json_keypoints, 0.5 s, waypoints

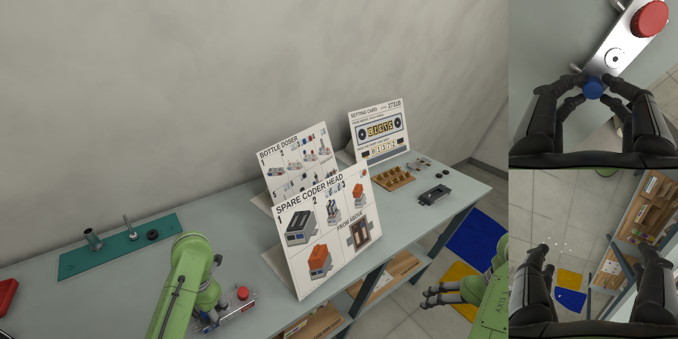R 402 -467 969, 0 0 -100, 57 82 0, 126, tips 18 -74 147, 18 74 147, -18 74 147, -18 -74 147. L 400 151 916, 0 0 -100, -37 -93 0, 22, tips 19 19 147, 18 -19 146, -18 -19 147, -18 19 147. Base. Head 4 36. Camera 120 5 1589, 81 6 -59, 7 -100 0
{"right": {"points": [402.4, -467.5, 1089.4, 360.4, -527.1, 969.3, 443.9, -407.3, 969.5], "thumb": [18.4, -73.9, 146.7], "index": [18.4, 73.7, 146.7], "middle": [-18.4, 73.7, 146.7], "ring": [-18.4, -73.7, 146.7]}, "left": {"points": [399.9, 151.1, 1036.4, 392.3, 131.9, 916.4, 407.8, 170.9, 916.5], "thumb": [18.6, 19.2, 146.7], "index": [18.4, -18.9, 146.4], "middle": [-18.4, -18.7, 146.7], "ring": [-18.4, 19.0, 146.6]}, "base": [0.0, 0.0, 0.000], "head": [0.069, 0.629]}

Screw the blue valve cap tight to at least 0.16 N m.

{"right": {"points": [402.3, -467.5, 1089.1, 360.4, -527.2, 969.0, 443.9, -407.3, 969.2], "index": [18.4, 73.6, 146.7], "middle": [-18.4, 73.6, 146.7], "ring": [-18.4, -73.6, 146.7]}, "left": {"points": [399.8, 151.3, 1035.8, 394.8, 136.2, 915.7, 404.9, 167.2, 915.8], "thumb": [18.6, 14.1, 146.7], "index": [18.4, -13.9, 146.4], "middle": [-18.4, -13.7, 146.7], "ring": [-18.4, 14.0, 146.6]}, "base": [0.1, -0.1, 0.000]}
